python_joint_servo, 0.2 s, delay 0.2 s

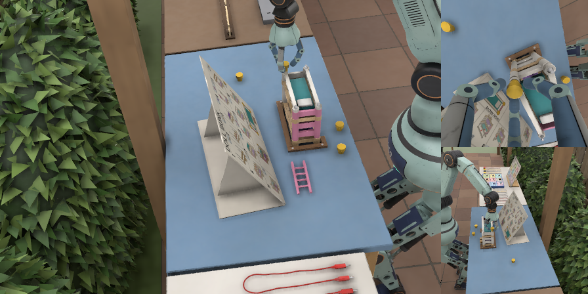R joints 36 10 110 8 51 -167, 336 -249 184, 0 0 -100, -59 81 0, 33, tips 0 -24 146, 22 12 147, -21 12 146. Torso joints 196. Base. Camera 548 1048 1164, 1 -70 -71, -99 8 -10
arm.servo_j([0.636, 0.175, 1.924, 0.144, 0.898, -2.922])
arm.gripper.move(0.033)
arm.move_thumb(0.000, -0.024, 0.146)
arm.move_index(0.022, 0.012, 0.147)
arm.move_middle(-0.021, 0.012, 0.146)
torso.move(0.196)
base.move(0.000, 0.000, 0.000)

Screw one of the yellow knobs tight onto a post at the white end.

arm.servo_j([0.636, 0.175, 1.925, 0.144, 0.897, -2.884])
arm.gripper.move(0.018)
arm.move_thumb(0.000, -0.016, 0.147)
arm.move_index(0.014, 0.007, 0.146)
arm.move_middle(-0.015, 0.009, 0.147)
